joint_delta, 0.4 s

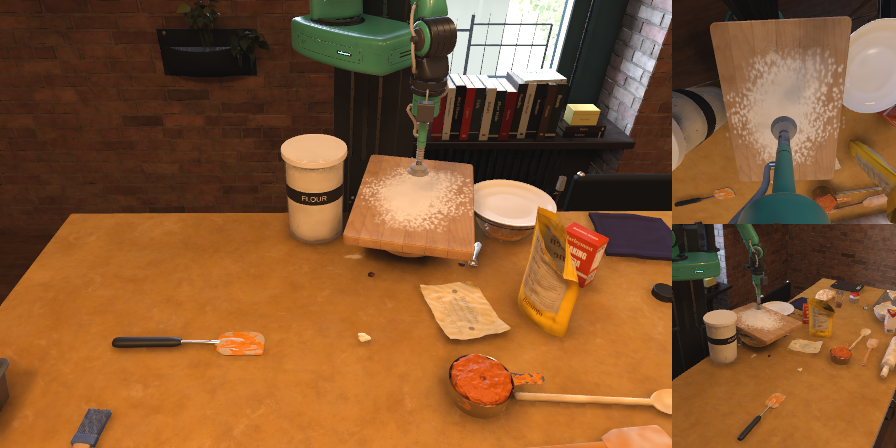R joints -70 28 23 102 -1 26 36, 196 373 183, 1 0 -100, -56 83 0, 40. Torso joints 981. Camera 987 895 687, -59 -57 -57, -70 72 0

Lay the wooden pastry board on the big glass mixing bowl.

R500440474522501567498500
